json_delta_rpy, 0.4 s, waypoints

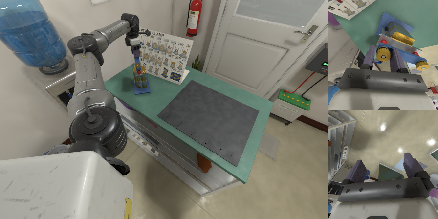R 479 -335 299, 0 0 -100, 0 -100 0, 94. L 86 881 224, 0 0 -100, 30 -95 0, 39. Base. Head 83 53. Camera 169 74 672, 7 60 -80, 99 -12 0

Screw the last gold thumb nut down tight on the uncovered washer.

{"right": {"position": {"x": 0.4, "y": 0.3, "z": 0.1}}, "left": {"position": {"x": 0.8, "y": -0.4, "z": 0.7}, "rotation": {"roll": -0.2, "pitch": 0.0, "yaw": 24.0}, "grip": 0.22}, "base": {"forward": 0.3, "left": -0.2, "turn_left": 0.0}, "head": {"pan": -0.1, "tilt": 0.0}}
